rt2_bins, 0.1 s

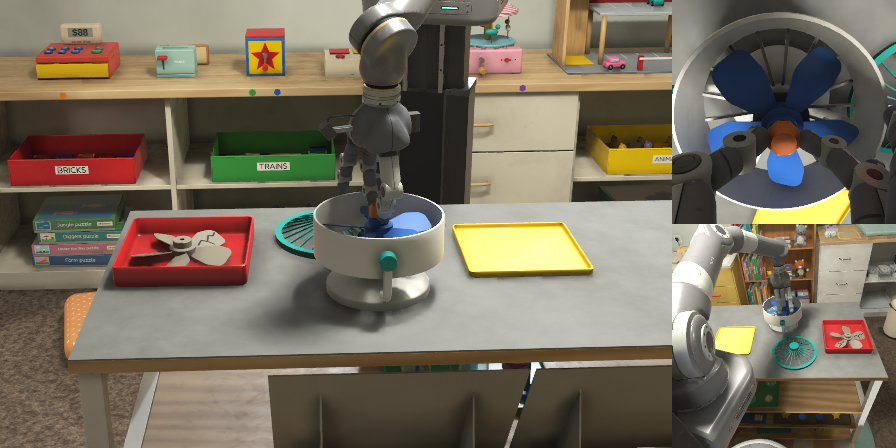R 768 81 157, -5 -3 -100, -84 -54 5, 25, tips 0 -26 176, 30 100 175, 0 23 178, -30 95 176. Base. Camera 2265 426 747, -89 -25 -38, -27 96 -1

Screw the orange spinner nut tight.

0 128 129 128 128 128 103 237 128 128 128 128 128 128 128 128 128 128 128 128 128 128 128
